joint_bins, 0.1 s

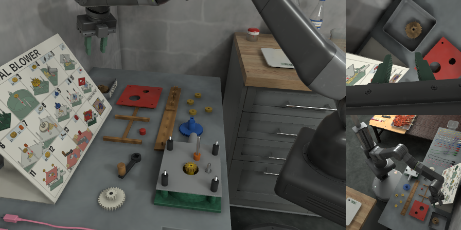R joints -15 60 35 -10 67 36, 831 105 205, 33 -8 -94, -30 -95 -3, 40. Torso joints 472. Base. Camera 145 662 514, 46 -70 -55, -82 -57 3

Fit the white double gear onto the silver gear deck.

122 121 141 128 126 138 93 128 128 128 128
